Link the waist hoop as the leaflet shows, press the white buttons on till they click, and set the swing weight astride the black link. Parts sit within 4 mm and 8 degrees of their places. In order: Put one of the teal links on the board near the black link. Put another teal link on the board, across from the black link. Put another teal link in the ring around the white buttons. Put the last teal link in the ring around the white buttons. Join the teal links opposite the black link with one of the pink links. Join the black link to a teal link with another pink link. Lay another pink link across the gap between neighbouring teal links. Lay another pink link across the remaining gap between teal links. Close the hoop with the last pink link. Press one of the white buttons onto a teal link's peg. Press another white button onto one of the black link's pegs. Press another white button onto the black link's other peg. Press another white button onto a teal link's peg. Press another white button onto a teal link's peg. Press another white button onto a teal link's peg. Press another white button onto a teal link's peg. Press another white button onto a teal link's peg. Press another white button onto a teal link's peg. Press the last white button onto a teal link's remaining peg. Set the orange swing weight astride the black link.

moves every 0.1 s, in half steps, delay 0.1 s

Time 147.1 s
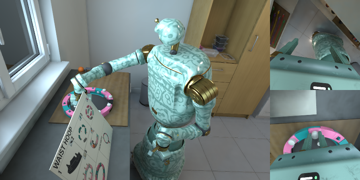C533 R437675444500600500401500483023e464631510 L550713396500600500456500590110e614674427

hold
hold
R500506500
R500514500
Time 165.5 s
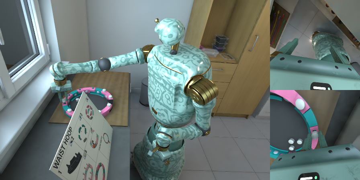C533 R401671470500600500409500458023e461623511 L551713396500600500456500590110e614674427

hold
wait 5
R502502499
R502506499
R500508500
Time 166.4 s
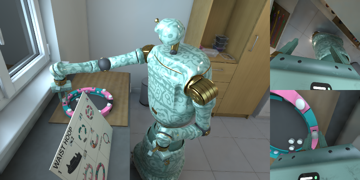C533 R401671471500600500409500458023e461623511 L550713396500600500456500590110e614674427

R501510502
R501512502
R500512500
R500508500
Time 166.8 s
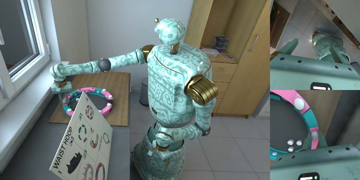C533 R401674471500600500409500458023e461624511 L551713396500600500456500590110e614674427

hold
hold
hold
R502506499
R502514499
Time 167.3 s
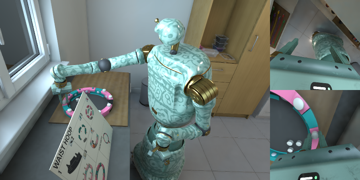C533 R401675471500600500409500458023e461624511 L550713396500600500456500590110e614674427

R500514500
R500514500
hold
hold
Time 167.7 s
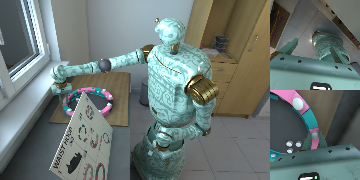C533 R401676471500600500409500458023e461624510 L551713396499600500456500590110e614674427

hold
R500502500
R501494502
R500492500
R502490499
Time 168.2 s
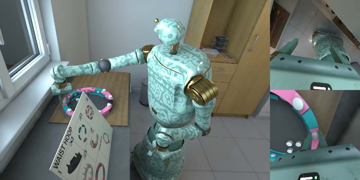C533 R401676471500600500409500458023e461625511 L550714396500600500456500590110e614674427

R502492499
hold
hold
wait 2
R502502499
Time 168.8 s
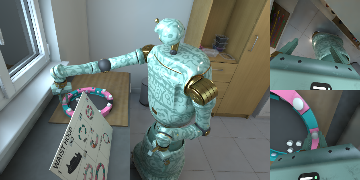C533 R401675471500600500409500458023e461624511 L550713396500600500456500590110e614674427

R502506499500500500513
hold
R503500501
R503500501
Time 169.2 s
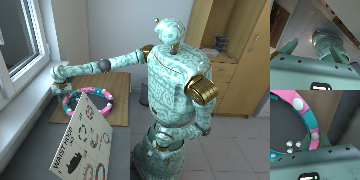C533 R401676470500600500409500458036e461625511 L550713396500600500456500590110e614674427

hold
hold
R502486499
R503472503500498500508
R515464520500484500500
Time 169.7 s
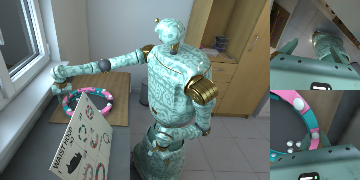C533 R402675470500600500409500458036e461625511 L550714396500600500456500590110e614674427

R530464541500468500500
R547476565500456500500
R557492578500448500500
R552512569499452498500
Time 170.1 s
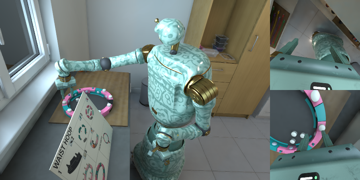C533 R408668478499600500420499440044e462627525 L550714396500600500456500590110e614674427

R539524548501462497500
R521526527501476497500
R510520511499488498500
R504514505499494498500
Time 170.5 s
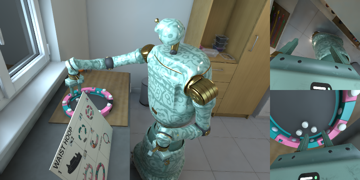C533 R416672489499600500440500420044e466633539 L551714396500600500456500590110e614674427

R503508501
R502504499
hold
hold
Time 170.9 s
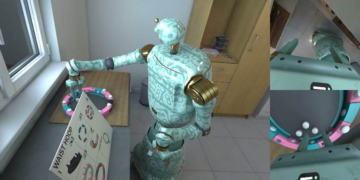C533 R416674490500600500442500419044e467634540 L550713396500600500456500590110e614674427

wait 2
R500506500
R500516500
R500528500
R502534499
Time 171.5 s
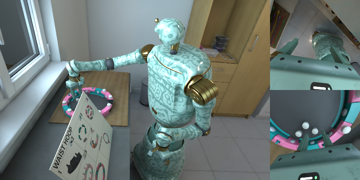C533 R416676490500600500442500419044e467635539 L551713396500600500456500590110e614674427

R502530499
R501522502
R501514502
R500508500
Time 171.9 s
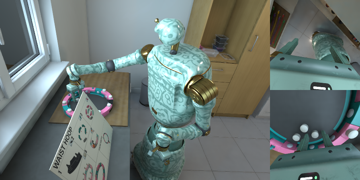C533 R416682490500600500442500419044e468638539 L551713396500600500456500590110e614674427

hold
hold
R503500501500500500460
R503500501500500500460
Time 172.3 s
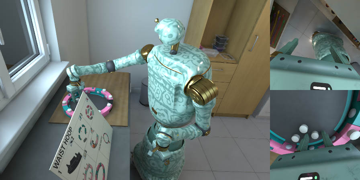C533 R416683490500600500442500419044e469639538 L550714396500600500456500590110e614674427

R500498500500500500477
hold
hold
hold
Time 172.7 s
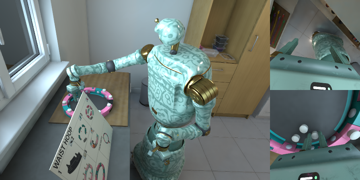C533 R416683490500600500442500419023e469639538 L550714396500600500456500590110e614674427

R500486500
R500470500500502500500
R498446501500508500500
R492430503500516500500
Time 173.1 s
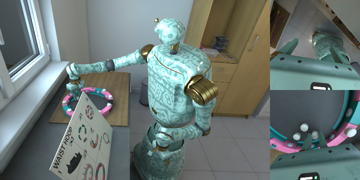C533 R416679490500600500441500419023e468637539 L550714396500600500456500590110e614674427

R473440507500536500500
R451462512500556500500
R446484514500556500500
R453498511500546500500
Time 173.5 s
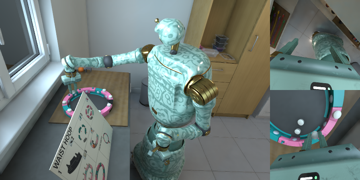C533 R409668492500600500419500441023e464629537 L550714396500600500456500590110e614674427

R467506509500530500500
R477508506501516502500
R486508502
R496508501
